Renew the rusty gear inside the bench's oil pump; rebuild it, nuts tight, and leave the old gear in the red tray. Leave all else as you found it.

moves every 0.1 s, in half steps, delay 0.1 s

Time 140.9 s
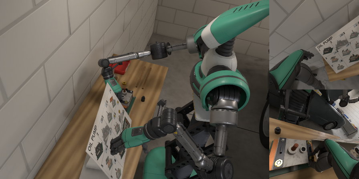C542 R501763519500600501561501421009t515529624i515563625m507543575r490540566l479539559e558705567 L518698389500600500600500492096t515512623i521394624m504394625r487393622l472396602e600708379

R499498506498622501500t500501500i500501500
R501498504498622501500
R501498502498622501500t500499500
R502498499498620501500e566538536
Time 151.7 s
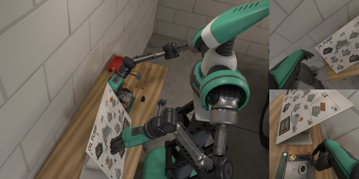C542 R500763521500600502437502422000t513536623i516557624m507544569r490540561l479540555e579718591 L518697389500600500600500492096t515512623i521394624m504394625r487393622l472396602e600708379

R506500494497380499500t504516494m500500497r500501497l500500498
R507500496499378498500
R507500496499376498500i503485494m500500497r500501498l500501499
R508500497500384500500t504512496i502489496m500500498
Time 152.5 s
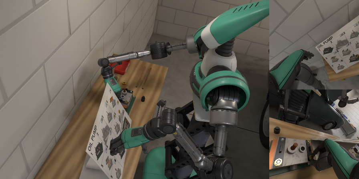C542 R500762519500600500565500424001t513535624i516557624m507544565r490541558l478540553e557704566 L518698388500600500600500492096t515512623i521394624m504394625r487393622l472396602e600708379

hold
hold
hold
R498500501501542502500t502502499
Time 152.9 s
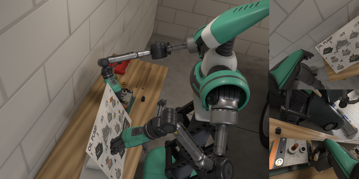C542 R501762520501600501566500425004t512533624i516559624m507544566r490541558l478540553e557704565 L518698389500600500600500492096t515512623i521394624m504394625r487393622l472396602e600708379

R498502501501586502500
R499502506500610500500e567548599
R501500504498610501500
R502498503498610501500
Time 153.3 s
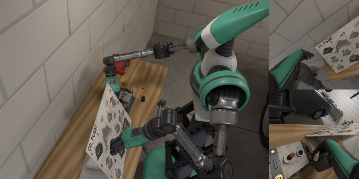C542 R500763520500600502524502403003t513533623i516559624m507544566r490541558l478540553e564711578 L518698389500600500600500492096t515512623i521394624m504394625r487393622l472396602e600708379

R501498502498612501500
R501498502498612501500i500498499
R500498500498604501500t503500500i499500500m499500509r500499508l501499507
R502498499497568502500t503507498i501494498m500500507r500499506l501500505
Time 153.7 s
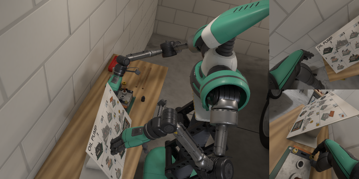C542 R500763520501600502450502413003t513533623i516560624m507544566r490541558l478540553e577716591 L518698389500600500600500492096t515512623i521394624m504394625r487393622l472396602e600708379

Rt503515496i502488496m500500502r499500502l500501501
Rt502517495i502485495m500500497r500500497l501500497
R499500498500492500500t501510497i501492497r500500497l501500498
R499500498502456499500t501508498i501494498m500500497r500500497l501501498
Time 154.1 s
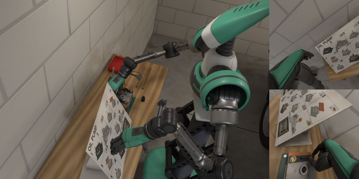C542 R500762520500600500427500432001t515534623i516557624m507544570r490540562l479540556e581718592 L518698389500600500600500492096t515512623i521394624m504394625r487393622l472396602e600708379

R499500498502420499500t501506498i500497499m500500497r500500497l500501498
R499500498500398500500t501505499m500500497l500500498
R501500497500392500500t501508498i501495499m500500497r500501497l500500498
R501500497500390500500t500510497i501492497m500500497l500501498
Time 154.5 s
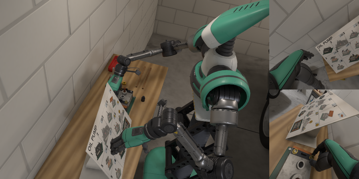C542 R500763520501600501465502406002t515534623i516558624m507544567r490540559l479540553e575714590 L518698389500600500600500492096t515512623i521394624m504394625r487393622l472396602e600708379

R502500496500390500500t501512496i502491496
R502502496500390500500t501513496i502489496m500501498r499501499
R502500496500398500500t500511497i501491497m500501499
R503500498502432499500t500504499i500497499m500500501r500501500
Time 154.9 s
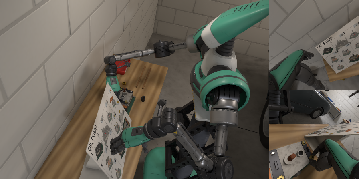C542 R500763520500600501540501408001t516534623i516557624m507544564r490541557l479541552e562708575 L518698389500600500600500492096t515512623i521394624m504394625r487393622l472396602e600708379

R502500499t500499500i500501500r501499500
R502500499502494499500i500502500
R501502502502506499500
R499502503500548500500
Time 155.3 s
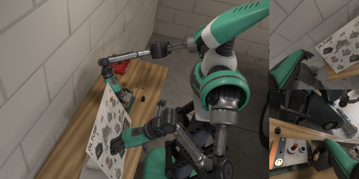C542 R501762520500600501565500424004t516532624i516558624m507544564r491541557l479541551e557704566 L518698389500600500600500492096t515512623i521394624m504394625r487393622l472396602e600708379

R498502501501594502500
R501500504500618500500
R501500504500622500500e576538594
R501500504498622501500
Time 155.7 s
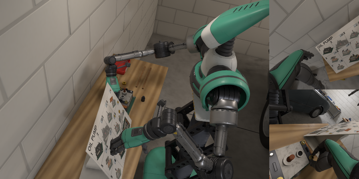C542 R500763520500600502518502402005t515532624i516559624m507544565r491541557l479541551e565711579 L518698389500600500600500492096t515512623i521394624m504394625r487393622l472396602e600708379

R501500502498618501500i500499500e568532556
R501500502498618501500t501502499e563544523
R501500502498618501500
R501498502499620503500i500498500
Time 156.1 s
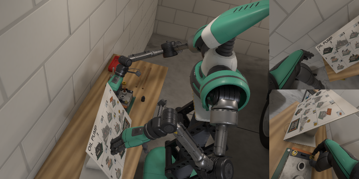C542 R500763520501600502440502420005t515532624i516560624m507544565r491541557l479541551e579718591 L518698389500600500600500492096t515512623i521394624m504394625r487393622l472396602e600708379

R501498502499618503500t500499501i499502501m500499508r499500507l500498507
R498498501499584503500t500506499i500496499r499500508
R498498501501540502500t501513496i502488496m500500504r499500504l500499504
R498500501t502517495i503485495m500500497r500501498l501501498
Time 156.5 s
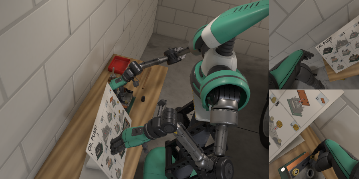C542 R501762521500600500402500482004t515532624i516561625m507543570r490540562l478539557e584726585 L518698389500600500600500492096t515512623i521394624m504394625r487393622l472396602e600708379

R498500501503496501500t501514496i502490497m500500497
R499500498500460500500t500507498i500496499m500500497r500500497
R499502498500416500500t501508498m500500497r500500497l500500498
R499502498500390500500t502510497i501493497l500500498
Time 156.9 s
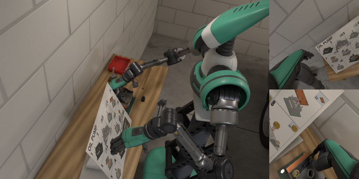C542 R501762520500600501403501477001t515534624i517558624m507543568r490541560l479540555e583725586 L518698389500600500600500492096t515512623i521394624m504394625r487393622l472396602e600708379

R499500498500384500500t502512496i502491496m500500497r500501497l500500498
R499500498500384500500t501515495i502488495l500501498
R498500497499382498500t501516494i502486495m500501498
R499500496499380498500t501516494r500501499
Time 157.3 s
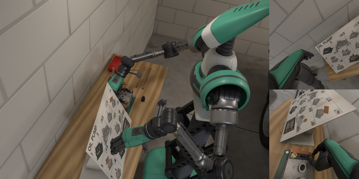C542 R500762520500600502447502415001t516535623i516558624m507543565r490542557l479540552e578717591 L518698389500600500600500492096t515512623i521394624m504394625r487393622l472396602e600708379

R501500497497378499500t501517494m500501499l500501499
R502500496497378499500m500501499r499501499
R502500496499378498500t501516495
R502500496502406499500t500508498i501494498r500501500
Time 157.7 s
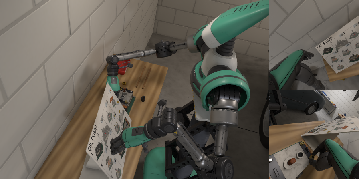C542 R500762520500600501528501404001t516535623i516557624m507544563r490542556l478542551e564710578 L518698389500600500600500492096t515512623i521394624m504394625r487393622l472396602e600708379

R503500498502452499500t500499500i500501500m500499501r501500500l500499501
R502500499502484499500
Rt500499499i500502500
hold
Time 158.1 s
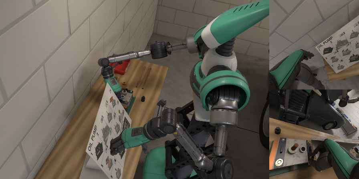C542 R501762520500600501565501424004t516532624i516558624m507544564r491543556l478541551e557704566 L518698389500600500600500492096t515512623i521394624m504394625r487393622l472396602e600708379

R500500500500500500500t500501500
hold
hold
R502500499500508500500t499501500
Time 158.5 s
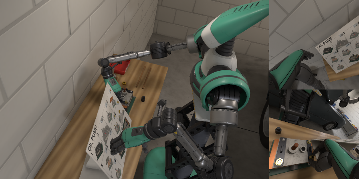C542 R501762520500600501566501424005t516532624i516560624m507544564r491543556l478541552e557704566 L518698389500600500600500492096t515512623i521394624m504394625r487393622l472396602e600708379

R500502500500548500500t499502499i500499500
R498502501500592500500
R501500504498618501500
R501498504498624501500
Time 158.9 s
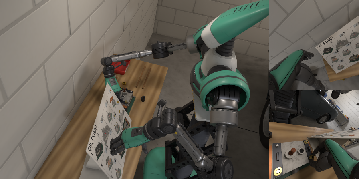C542 R500763520500600502539502408004t515532624i516559624m507544564r491543556l478541552e562709574 L518698389500600500600500492096t515512623i521394624m504394625r487393622l472396602e600708379

R502498503498622501500
R500500500498620501500
R500500500498618501500t502502500e561540525
R501500502498618501500
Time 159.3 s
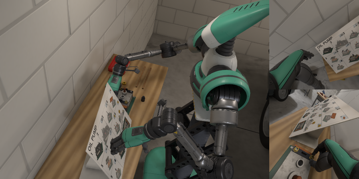C542 R500762520501600502456502410004t515533623i516560624m507544564r491543556l478541552e576716589 L518698389500600500600500492096t515512623i521394624m504394625r487393622l472396602e600708379

R501500502498620501500
R501500502501620502500t501500500i499502500m499500508r499498508l501498506
R500498500501586502500t500507499i500495499m499500509l501498507
Rt501514496i502488496m500500504r499499504l501499503
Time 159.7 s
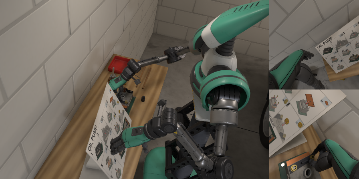C542 R501762521501600500404501471004t516532624i516560624m507543565r491542558l478540553e584726586 L518698389500600500600500492096t515512623i521394624m504394625r487393622l472396602e600708379

R498500501t501512497i502489497m500501498r500501498l501501498
R498502501503496501500t501514495i502489496m500500497r500500497
R498502501502464499500t501513496i501491497m500500497r500500497l501501498
R497502499500424500500i501491497m500500497r500501497l500501498
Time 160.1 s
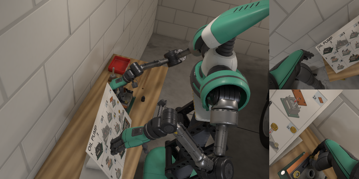C542 R501762521500600501401500487002t516534624i516557624m506544569r490541561l479540555e584727583 L518698389500600500600500492096t515512623i521394624m504394625r487393622l472396602e600708379

R497502499500398500500t502515495i502489496m500500497r500501497l500500498
R499502498500390500500t502517494i502487495m500500497l500500498
R499502498499388498500t502518494i503486495m500500497r500501498l500501498
R499502498497388499500m500501498
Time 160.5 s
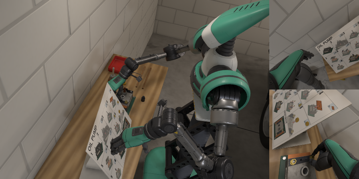C542 R501762520500600502427501432001t516534624i516557624m507544565r490542558l479540553e581720590 L518697389500600500600500492096t515512623i521394624m504394625r487393622l472396602e600708379

R499500498497386499500m500501498
R501502497497386499500
R502502496500386500500
R502502496500390500500t501514495i501487495
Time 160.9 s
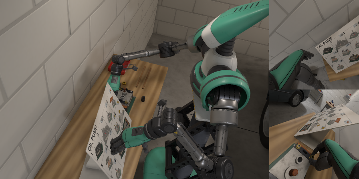C542 R500762520500600501496501400001t516535624i518557624m507545563r490543556l478542551e570714584 L518698389500600500600500492096t515512623i521394624m504394625r487393622l472396602e600708379

R502500496499420498500t501506498i500495498
R502500496499462498500t500499500i500501500
R502502499
Rt499499500i500502501
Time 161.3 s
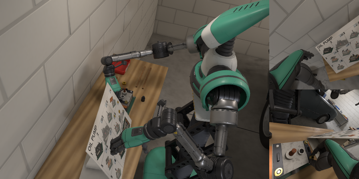C542 R501762520500600501548500412003t517533624i517558624m507545562r490543556l478542551e560707572 L518698389500600500600500492096t515512623i521394624m504394625r487393622l472396602e600708379

R502502499500528500500i500502500
R502502499500564500500
R501500502500588500500
R502500503500592500500
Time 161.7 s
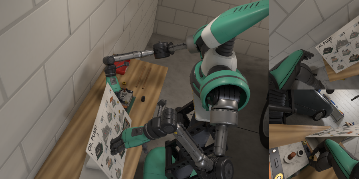C542 R501762520500600501530501405006t516531624i518560624m507545562r490543556l478542551e564710577 L518698389500600500600500492096t515512623i521394624m504394625r487393622l472396602e600708379

R501498502498592501500t501502499
R500498500498590501500t500501500i498503501m500499509r500498507l501498506
R499498498498562501500i498500501m500499512r500498510l501497508
Rt499499501i498499501
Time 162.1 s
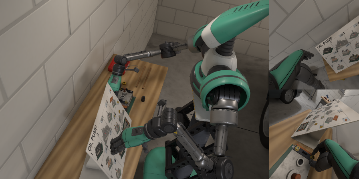C542 R501762520500600501467501406006t516532624i517561625m507544564r490542558l478541552e575716588 L518698389500600500600500492096t515512623i521394624m504394625r487393622l472396602e600708379

Ri500496500
R498500501500496500500t500506498i500496498m500500501r500500501
R501500502500464500500t501508498i501495498m500500498r500500498l500501499
R502500499500422500500t501510498i501495498m500500497r500500497l500501498
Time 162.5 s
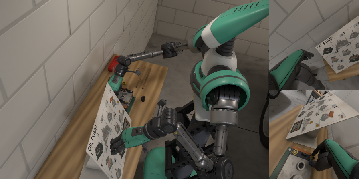C542 R501762520500600501457501410005t515531625i516559625m507544574r490541566l479539559e577717589 L518698389500600500600500492096t515512623i521394624m504394625r487393622l472396602e600708379

R501498497500394500500t500507499i501494499m500500497
R501498497500386500500t500507498i501493498m500500497r500500497l500500498
R502500496500384500500t500509498i501492498m500500497l500501498
R503500498502386499500t501510497i502490497m500500497r500501497l500501498
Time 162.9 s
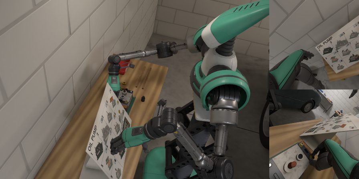C542 R501762520500600501519501402002t515534624i516558625m507544571r490541563l479539557e566712580 L518698389500600500600500492096t515512623i521394624m504394625r487393622l472396602e600708379

R502496499502416499500t501512497m500500497l500501498
R502496499502454499500t501513496i501490496r500501498
R503494501502482499500t501515495i501489496m500500498l500500498
R501490502t502516494i502488495m500500498r500501498
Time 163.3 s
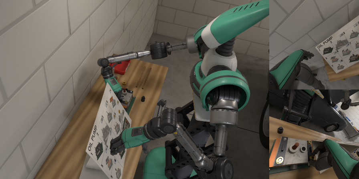C542 R501762520500600501571500429002t515533624i517557625m507544567r490542560l478541554e556703564 L518698389500600500600500492096t515512623i521394624m504394625r487393622l472396602e600708379

R500488500t502517494i502487495
R500488500t503517494i503485494m500500498r499501498l500501499
R502490499t503518494i503483493
hold
